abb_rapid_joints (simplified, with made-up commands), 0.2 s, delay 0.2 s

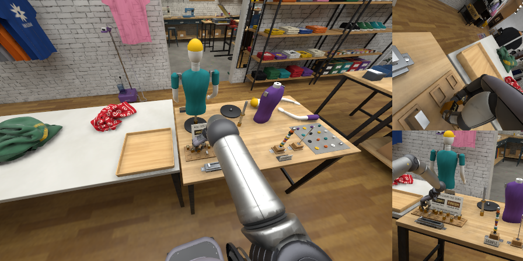R joints 101 -2 -24 59 -111 69 42, 563 -156 34, 5 0 -100, -1 100 0, 8, tips 13 23 104, 14 50 106, 5 36 60, -9 34 54. Torso joints 788. Camera 129 -23 663, 67 -19 -72, -27 -96 0
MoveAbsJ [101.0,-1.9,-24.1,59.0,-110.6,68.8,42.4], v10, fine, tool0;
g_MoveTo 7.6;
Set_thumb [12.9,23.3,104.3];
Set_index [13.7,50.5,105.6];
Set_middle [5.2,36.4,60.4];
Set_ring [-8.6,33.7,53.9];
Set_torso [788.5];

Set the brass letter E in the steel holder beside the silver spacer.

MoveAbsJ [107.7,-3.4,-24.5,67.2,-109.0,67.8,42.9], v200, fine, tool0;
g_MoveTo 0.0;
Set_thumb [14.8,40.9,98.4];
Set_index [16.2,33.8,99.0];
Set_middle [5.2,36.4,56.2];
Set_ring [-8.6,33.7,51.1];
